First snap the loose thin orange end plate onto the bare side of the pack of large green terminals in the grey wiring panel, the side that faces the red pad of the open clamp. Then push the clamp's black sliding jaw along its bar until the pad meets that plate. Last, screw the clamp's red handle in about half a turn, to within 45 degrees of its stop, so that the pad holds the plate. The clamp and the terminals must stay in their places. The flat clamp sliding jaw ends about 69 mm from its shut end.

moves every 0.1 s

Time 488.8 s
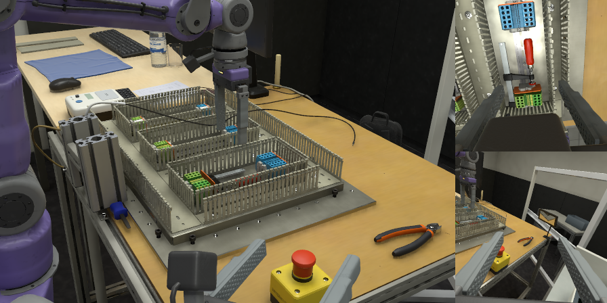C527 R519574343549507587587483453080e405533338 L502610484502600495548495412080e414529431

hold
hold
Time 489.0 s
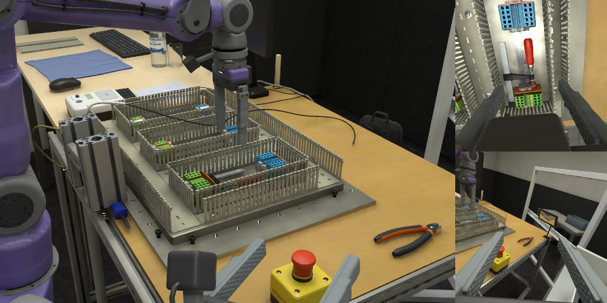C527 R519574343549507587587483453080e405533338 L502610484502600495548495412080e414529431

hold
hold
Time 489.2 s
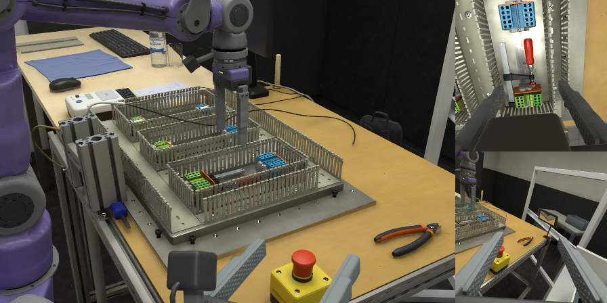C527 R519574343549507587587483453080e405533338 L502610484502600495548495412080e414529431

hold
hold
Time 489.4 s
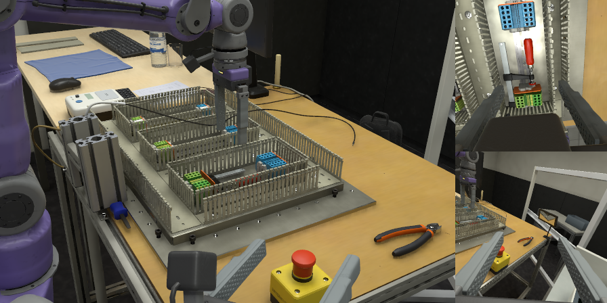C527 R519574343549507587587483453080e405533338 L502610484502600495548495412080e414529431

done
